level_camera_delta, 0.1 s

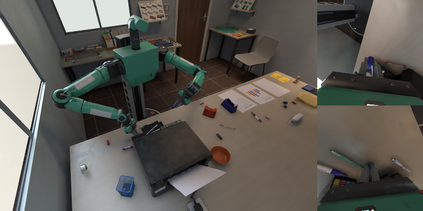R -188 912 692, 41 91 -10, 24 0 97, 9. L 124 775 867, -56 83 5, 55 42 -72, 17. Base. Camera 927, -1 67 75, 100 2 0

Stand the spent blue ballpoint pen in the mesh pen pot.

R496502500500500500492 L500500500500500500491 B500500500
